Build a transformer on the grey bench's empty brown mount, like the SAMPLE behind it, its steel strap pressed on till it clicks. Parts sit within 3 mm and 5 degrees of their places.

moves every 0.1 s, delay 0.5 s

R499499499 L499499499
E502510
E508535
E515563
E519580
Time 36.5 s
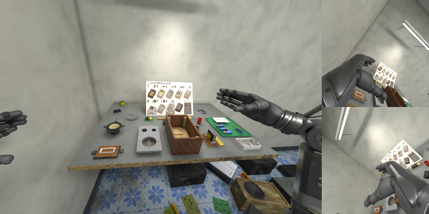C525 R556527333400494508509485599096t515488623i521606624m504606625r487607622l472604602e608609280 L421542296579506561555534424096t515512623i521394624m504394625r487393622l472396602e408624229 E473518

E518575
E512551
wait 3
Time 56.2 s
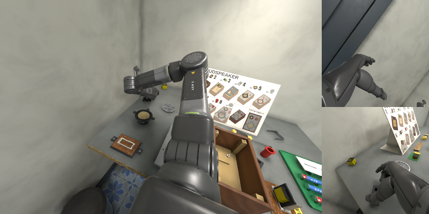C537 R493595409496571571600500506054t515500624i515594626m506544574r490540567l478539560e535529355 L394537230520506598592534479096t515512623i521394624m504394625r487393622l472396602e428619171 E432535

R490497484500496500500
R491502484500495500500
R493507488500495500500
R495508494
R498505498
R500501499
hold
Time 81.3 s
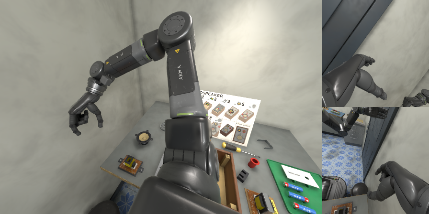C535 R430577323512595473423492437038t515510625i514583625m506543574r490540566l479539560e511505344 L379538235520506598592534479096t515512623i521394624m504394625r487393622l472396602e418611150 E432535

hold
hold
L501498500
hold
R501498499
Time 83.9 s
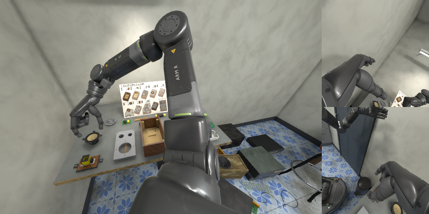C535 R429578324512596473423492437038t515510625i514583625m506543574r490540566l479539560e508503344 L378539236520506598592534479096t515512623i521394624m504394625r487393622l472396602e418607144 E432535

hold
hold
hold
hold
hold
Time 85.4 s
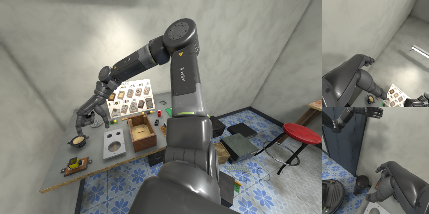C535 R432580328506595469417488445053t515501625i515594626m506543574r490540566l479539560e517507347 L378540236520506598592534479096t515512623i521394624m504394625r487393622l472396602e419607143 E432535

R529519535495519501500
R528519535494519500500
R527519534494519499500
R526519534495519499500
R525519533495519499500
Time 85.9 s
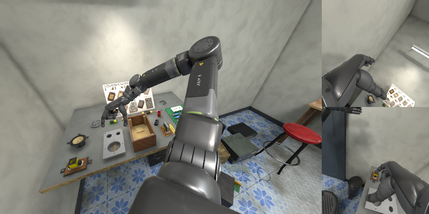C535 R447590345487591460405477480054t515500625i515594626m506543574r490540566l479539560e542519349 L378539236520506598592534479096t515512623i521394624m504394625r487393622l472396602e418607143 E432535

R524519532495520498500
R523519531495520497500
R522518530495520497500
R521518529496519497500
R520518529496519497500
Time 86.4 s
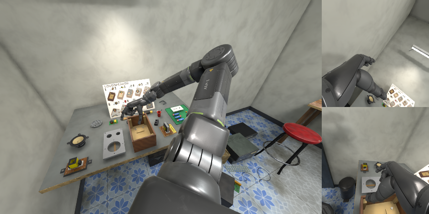C535 R459598361474587458404476511054t515500625i515594626m506543574r490540566l479539560e550522347 L378539236520506598592534479096t515512623i521394624m504394625r487393622l472396602e418607143 E432535

R519517528496520497500
R518517526496520497500
R517517525497520496500
R516517524497519496500
R516517524497520496500
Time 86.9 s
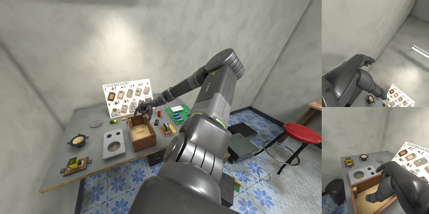C535 R470608377463584461412482544054t515500625i515594626m506543574r490540566l479539560e554525346 L378539236520507598592534479096t515512623i521394624m504394625r487393622l472396602e418607143 E432535

R515517523498520495500
R513516522498520495500
R512516521498519495500
R512516520498520496500
R511516519499520495500
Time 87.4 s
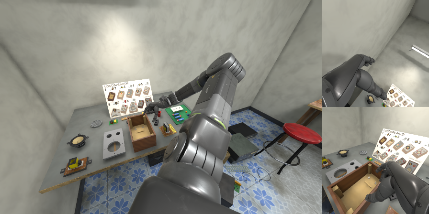C535 R479617391455584469432490572054t515500625i515594626m506543574r490540566l479539560e555528347 L378539236520506598592534479096t515512623i521394624m504394625r487393622l472396602e418607143 E432535

R510516518499520495500
R509516517499520495500
R508516516500520495500
R506516515500520495500
R505516514501520495500
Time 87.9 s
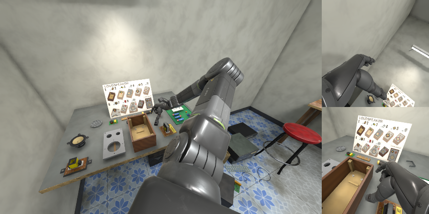C535 R486626403453586481459498591054t515500625i515594626m506543574r490540566l479539560e556533348 L378539236520506598592534479096t515512623i521394624m504394625r487393622l472396602e418607143 E432535

R504516512501519495500
R502516509501516496500
R501516507501511497500
R500512504501506498500
R500507502
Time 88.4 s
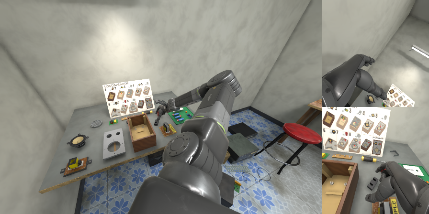C535 R491636413457590497496501600054t515500625i515594626m506543574r490540566l479539560e560546349 L378539236520507598592534479096t515512623i521394624m504394625r487393622l472396602e418607143 E432535

R500503500
hold
hold
hold
hold
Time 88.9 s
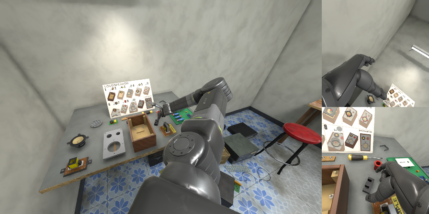C535 R493643417462592507516500599054t515500625i515594626m506543574r490540566l479539560e556551352 L378539236520507598592534479096t515512623i521394624m504394625r487393622l472396602e418607143 E432535

hold
R498499500
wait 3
R499504499499501499500t500502500i500498500
R498510499t500503500i500497500
R497518500t500507501i500493501m500500498r500500498l500501498
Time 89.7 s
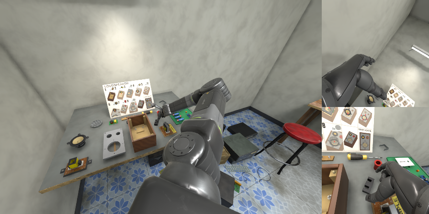C535 R493644418462592507517500599054t515500625i515594626m506543574r490540566l479539560e556551352 L378539236520507598592534479096t515512623i521394624m504394625r487393622l472396602e418607143 E432535

R496521500500501500500t500501500i500499500m500500501r499500500l501500500
R496519499t500504500i500496500m499500500r500500499l501500500
R497513499t500498499i500502499m500500501r500500501l500500501
R499506500
hold
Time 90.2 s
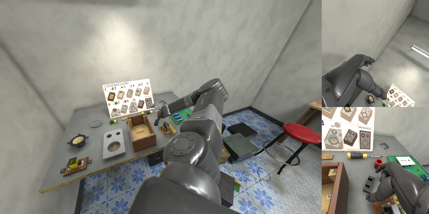C535 R492647418463593506517500598050t515502625i515591626m506543574r490540566l479539560e554552353 L378539236520506598592534479096t515512623i521394624m504394625r487393622l472396602e418607143 E432535

R500499499
hold
hold
Rt500506500i500494500
R499500499
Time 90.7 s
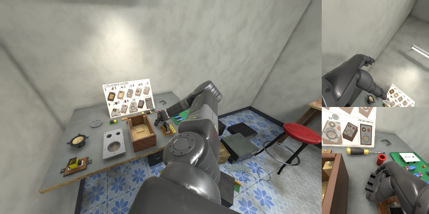C535 R491654418463592506518501598048t515503624i515590625m506543574r490540566l479539560e549556356 L378539236520506598592534479096t515512623i521394624m504394625r487393622l472396602e418607143 E432535

Rt500506500i500494500
Rt500505500i500494500
Rt500505500i500494500
Rt500504500i500494500
Rt500504500i499500500
Rt500504500i500495500
Rt500514499i501485499m500500497r500500497l500500498
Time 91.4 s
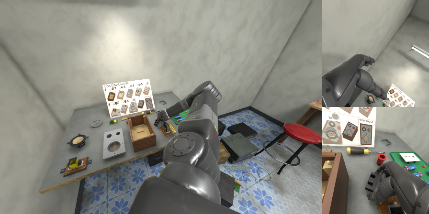C535 R491655418463593506518500598040t515509624i515585625m506543574r490540566l479539560e549556356 L378539236520507598592534479096t515512623i521394624m504394625r487393622l472396602e418607143 E432535

R500498500t502523496i503475495l501500497
R500496500t502525495i503474494m500500497r500500497
R500492500t502528495i503473494m500500497r500500497l501501497
R500482499m500500497r500500497
R500472498501499499500m500500497r500500497l500500498
R499457498504497497500t502528494m500500497r500500497l500500498
R497446496508494495500
